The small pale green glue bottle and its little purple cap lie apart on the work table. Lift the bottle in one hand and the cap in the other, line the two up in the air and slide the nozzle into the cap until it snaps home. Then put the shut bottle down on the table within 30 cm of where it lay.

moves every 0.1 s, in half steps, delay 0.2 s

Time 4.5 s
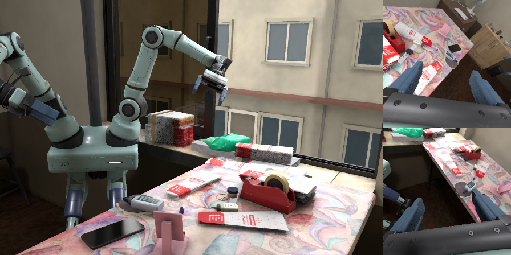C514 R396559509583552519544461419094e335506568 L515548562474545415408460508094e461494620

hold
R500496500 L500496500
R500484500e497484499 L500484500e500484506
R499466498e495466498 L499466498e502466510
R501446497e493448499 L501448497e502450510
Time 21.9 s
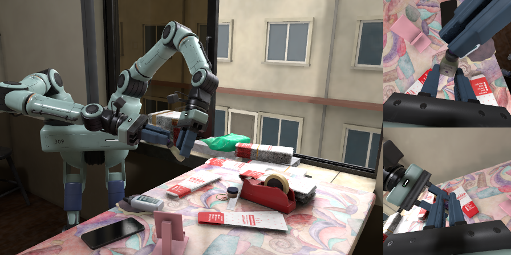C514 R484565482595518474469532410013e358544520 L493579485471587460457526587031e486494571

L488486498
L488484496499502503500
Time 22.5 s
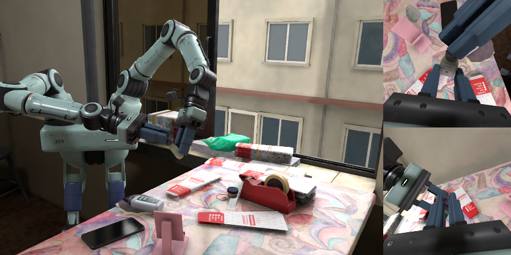C514 R483563482595517474469532410013e357544520 L492577485472588460457525587031e485493571

hold
hold
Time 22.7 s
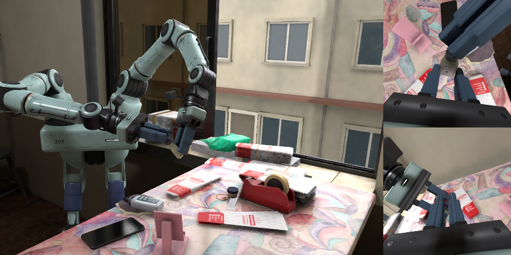C514 R483563482595517474469532410013e357544520 L492577485473588461457525586031e485492571

L492492497
L495498498
L499502498
L504506499
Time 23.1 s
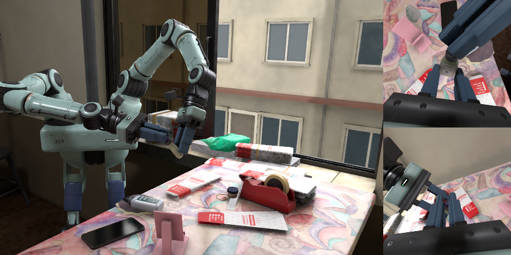C514 R483563482595517474469532410013e357544520 L492577485473588461457525587031e485492571

L506508500
L508510499
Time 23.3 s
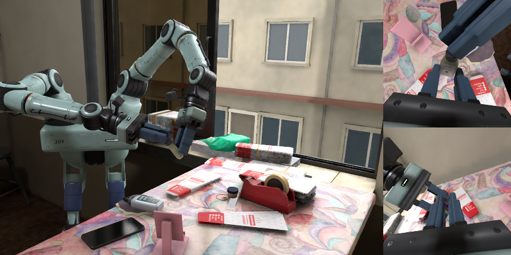C514 R483564482595518474469532410013e357544520 L492577485472587460457525587031e485493571

hold
hold
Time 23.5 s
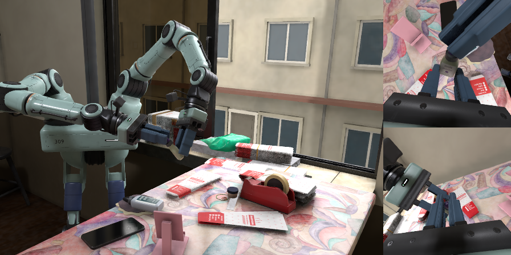C514 R484564482595518474469532410013e358544520 L492578484471587460457526587031e486494571

hold
hold
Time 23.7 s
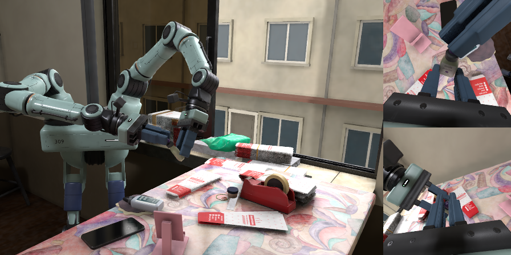C514 R484565482595518474469532410013e358544520 L493579484470587460458526587031e486494571

L509510501
L516520502
L522528502
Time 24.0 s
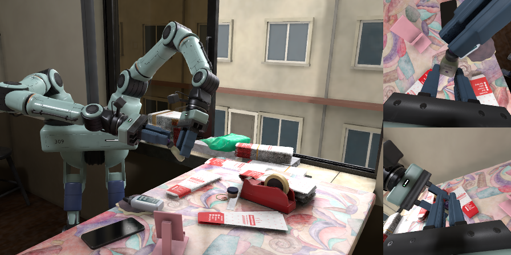C514 R484565482595518474469532410013e358544520 L493579484471587460458526587031e487494571

L520528503
L513518501
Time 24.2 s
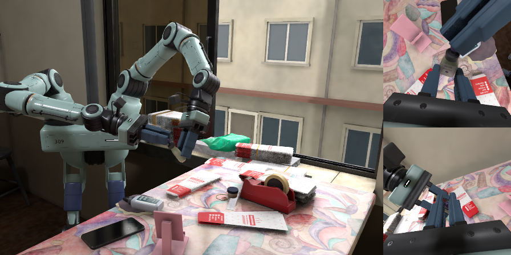C514 R484565482595518474469532410013e358544520 L494580485471587460457526587031e487495570

hold
hold
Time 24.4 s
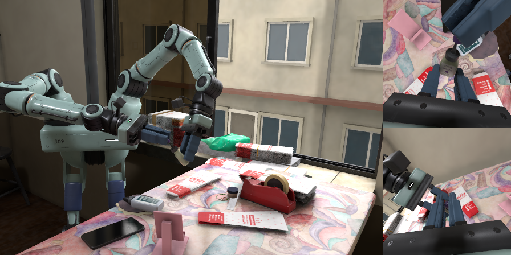C514 R484565482595518474469532410013e358544520 L496583485471587460457526587031e488497570

L500500500
hold
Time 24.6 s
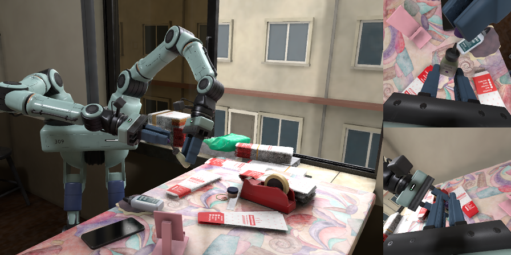C514 R484565482595518474469532410013e358544520 L497584485471587460457526587031e489498570

L498500501
L494494500498500501500
L487486499499500503500
L484480498
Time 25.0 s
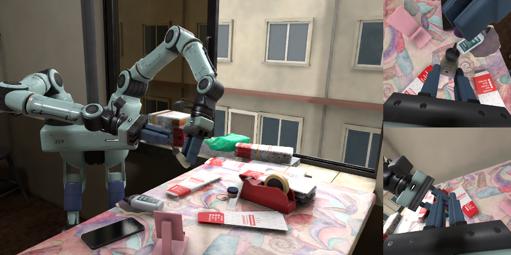C514 R484565482595518474469532410013e358544520 L497584485471587460457526587031e489498570

L484480498
L487482499
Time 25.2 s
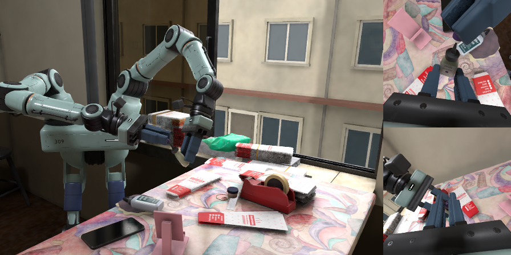C514 R484565482595518474469532410013e358544520 L496583485470586459457526587031e489497570

L487484501
L489484500
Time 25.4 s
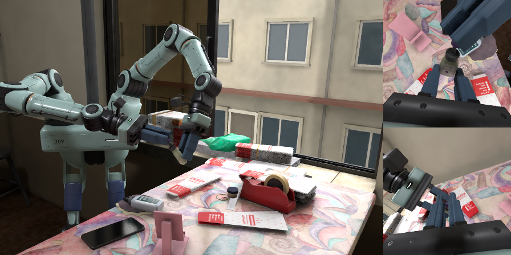C514 R484565482595518474469532410013e358544520 L494581485470586459457526587031e488496570

L488486498
L490488497
